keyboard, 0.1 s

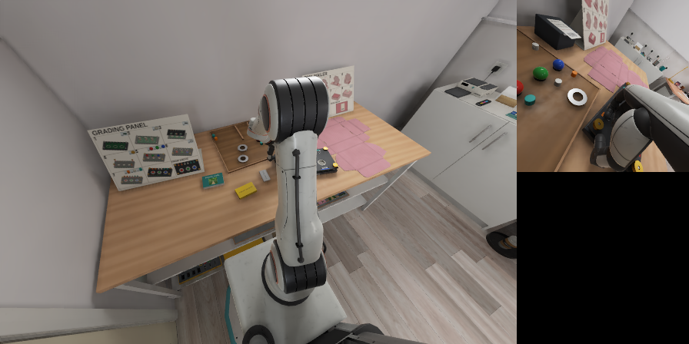R 115 694 659, 1 100 1, 90 -1 43, 23, tips 24 37 155, 23 100 156, 9 62 105, -14 57 93, -30 55 84. Base. Camera 732, 0 78 63, 100 0 0

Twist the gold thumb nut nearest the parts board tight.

> r1 x1 thumb 0 1 0 index 0 -1 0
